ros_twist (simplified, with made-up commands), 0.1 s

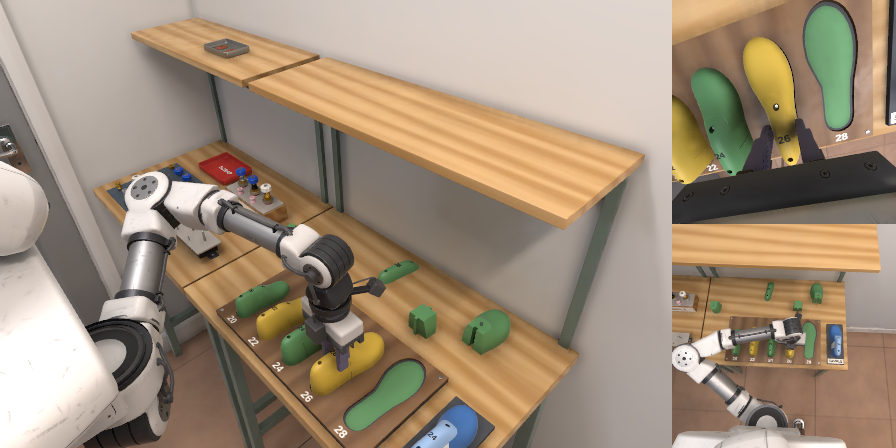R 562 -69 66, 0 0 -100, -6 -100 0, 31. Base. Camera 228 -512 765, 51 63 -59, 75 -66 -6

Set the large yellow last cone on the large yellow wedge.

twist: {linear: {x: -0.001, y: 0.000, z: 0.020}, angular: {x: 0.00, y: 0.00, z: 0.00}}
gripper: {position: 0.042}
cmd_vel: {linear: {x: 0.000, y: 0.000}, angular: {z: 0.00}}
